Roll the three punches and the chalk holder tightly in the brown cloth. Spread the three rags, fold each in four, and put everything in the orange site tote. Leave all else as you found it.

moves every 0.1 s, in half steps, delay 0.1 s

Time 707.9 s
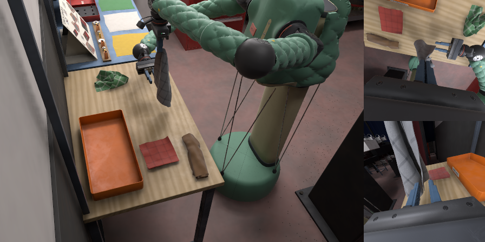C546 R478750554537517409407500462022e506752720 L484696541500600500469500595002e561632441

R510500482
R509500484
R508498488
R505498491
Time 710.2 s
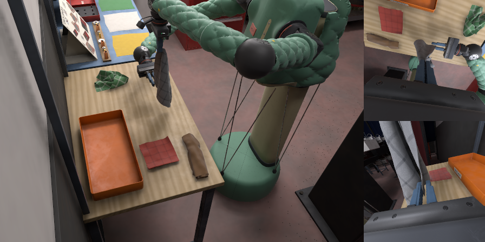C546 R479751550538517409408500461002e505753717 L484696541500600500469500595002e561632441

hold
hold
hold
hold
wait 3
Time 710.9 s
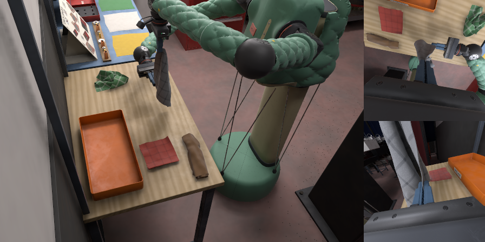C546 R479751550538517409408500461002e505753717 L484696541500600500469500595002e561632441

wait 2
R498496496502498504500 L505498497500502500500
R494498489503494508500 L507500495501506501500
R485498481506490514500 L511502491501510501500
R480496474508486518500 L515504489500514500500
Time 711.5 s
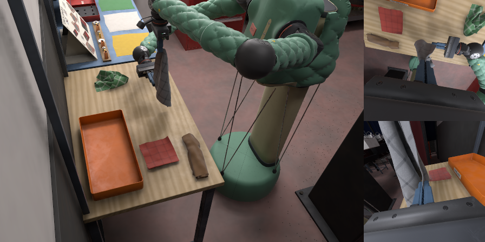C546 R478751549539519410409498460002e504753715 L485697541500600500471500596002e561632440

R477494469511482521500 L516506488500516500500
R476494467511480523500 L518506489500518500500
R473492467511478523500 L519506488500518500500
R476490470511480523500 L519506488500518500500
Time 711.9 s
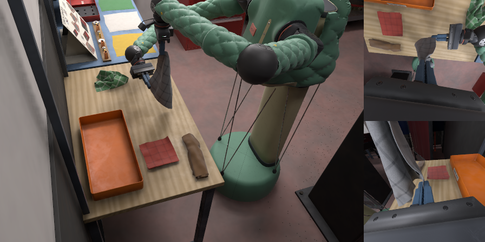C546 R473751543546530417415489449002e496748705 L487698539500600500482500598002e563634438

R479488470511480523500e454462437 L519506488500518500500
R480488471511480523500 L518504489500518500500e505516488
R479486470511478526500 L518506489500518500500e505512491
R480484471511480523500 L518506489500516500500
